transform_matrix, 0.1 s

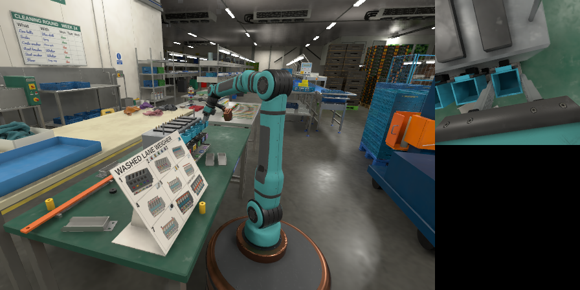R 657 192 183, 17 29 -94, 88 -48 1, 53. Base. Camera -708 437 531, 91 -23 -34, -24 -97 2
matrix: 0.450 0.877 0.166 0.657 0.828 -0.480 0.292 0.192 0.336 0.006 -0.942 0.183; gripper: 0.053
base: 0.000 0.000 0.000

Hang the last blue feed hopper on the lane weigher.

matrix: 0.450 0.878 0.167 0.657 0.828 -0.480 0.292 0.192 0.336 0.007 -0.942 0.183; gripper: 0.072
